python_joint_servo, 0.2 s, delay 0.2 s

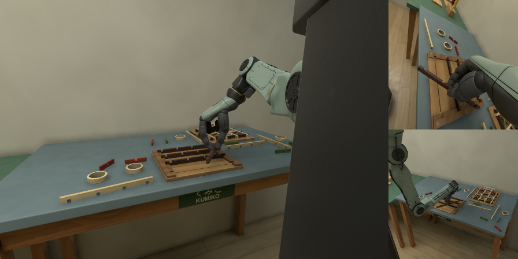R joints -12 4 101 32 -93 -68, 469 199 83, 1 -6 -100, 8 100 -5, 4, tips 20 45 149, 30 69 150, 9 69 150, -13 50 71. Torso joints 776. Base. Camera -163 153 278, 96 18 -22, 18 -98 0
arm.servo_j([-0.218, 0.073, 1.757, 0.559, -1.617, -1.188])
arm.gripper.move(0.004)
arm.move_thumb(0.020, 0.045, 0.149)
arm.move_index(0.030, 0.069, 0.150)
arm.move_middle(0.009, 0.069, 0.150)
arm.move_ring(-0.013, 0.050, 0.071)
torso.move(0.776)
base.move(0.000, 0.000, 0.000)

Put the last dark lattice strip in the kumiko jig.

arm.servo_j([-0.352, -0.069, 1.910, 0.323, -1.376, -0.662])
arm.gripper.move(0.001)
arm.move_thumb(0.020, 0.051, 0.148)
arm.move_index(0.030, 0.066, 0.149)
arm.move_middle(0.008, 0.065, 0.148)
